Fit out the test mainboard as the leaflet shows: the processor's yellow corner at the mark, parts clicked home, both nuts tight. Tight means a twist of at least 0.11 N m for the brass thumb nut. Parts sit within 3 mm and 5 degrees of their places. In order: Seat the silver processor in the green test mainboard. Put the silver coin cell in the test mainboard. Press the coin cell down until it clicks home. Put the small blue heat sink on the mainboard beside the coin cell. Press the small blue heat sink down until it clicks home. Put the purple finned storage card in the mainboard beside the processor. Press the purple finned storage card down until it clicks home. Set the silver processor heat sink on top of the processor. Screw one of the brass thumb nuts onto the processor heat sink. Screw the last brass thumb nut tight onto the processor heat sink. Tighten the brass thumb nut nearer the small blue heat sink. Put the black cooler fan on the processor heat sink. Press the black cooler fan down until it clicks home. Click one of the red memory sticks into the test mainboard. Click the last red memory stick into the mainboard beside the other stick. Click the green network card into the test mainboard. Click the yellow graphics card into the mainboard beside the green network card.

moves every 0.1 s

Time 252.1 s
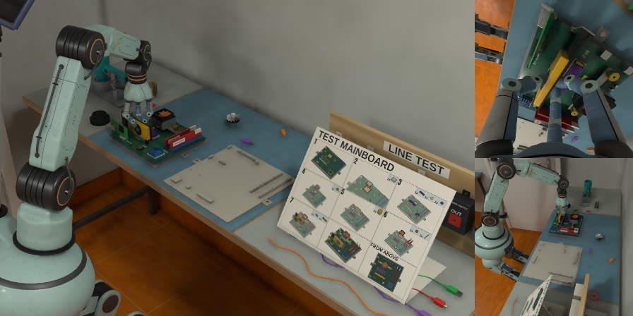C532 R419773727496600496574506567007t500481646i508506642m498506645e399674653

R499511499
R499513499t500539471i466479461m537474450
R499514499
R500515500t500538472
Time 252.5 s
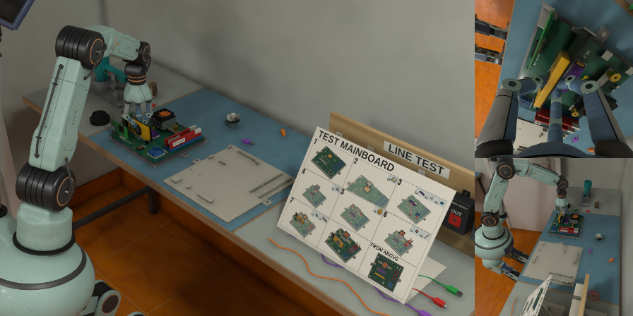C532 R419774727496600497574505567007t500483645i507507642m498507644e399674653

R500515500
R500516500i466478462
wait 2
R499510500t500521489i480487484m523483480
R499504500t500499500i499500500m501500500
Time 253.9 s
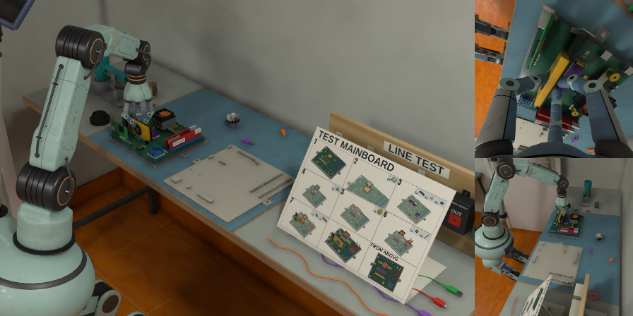C532 R419773727496600496574506567014t500480645i511509643m495509645e398674653

R500498500t500498500i505502501m492503501
R500490499t500490501i512505503m478508501
R499479496502500499500t500488501i513505503m477507501
R496470490506500498500t500492501i510504502m486504501
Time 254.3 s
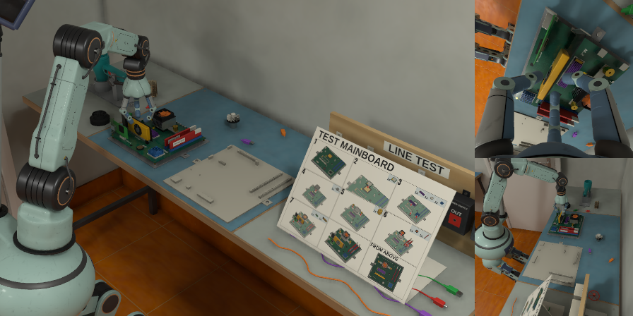C532 R419767726497600499574503567039t500470646i521513646m476515646e398672650

R493465483510500496500i506502501
R491468477514500494500
R490474473516500493500i502501501
R490481473517501493500
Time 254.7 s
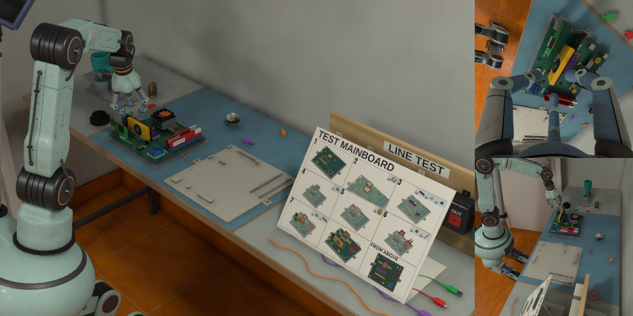C532 R415754717506598520574482565045t500469647i525515646m474516646e390663628

R490486474516500493500
R492491478513500494500
R494494483510500495500
R495496488507500497500
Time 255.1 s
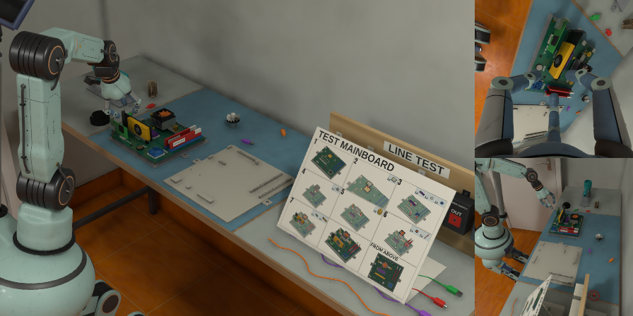C532 R412750709514591538571464560045t500469647i526515647m474516646e384660607

R497498492505500498500
hold
hold
R500500500
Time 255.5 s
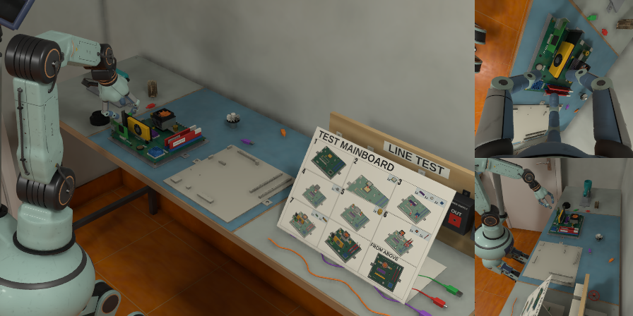C532 R412750707515590541571461559045t500469647i526515647m474516646e383660603

hold
hold
hold
hold
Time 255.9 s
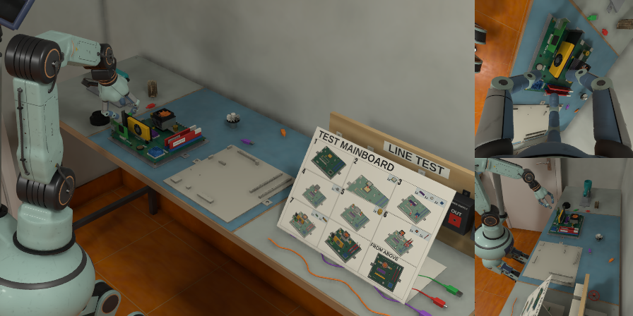C532 R412750707515590541571461559045t500469647i526515647m474516646e383660602

hold
hold
hold
hold
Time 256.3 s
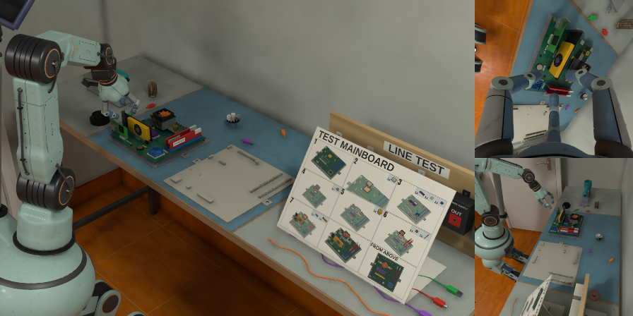C532 R412750707515590541571461559045t500469647i526515647m474516646e383660602

done
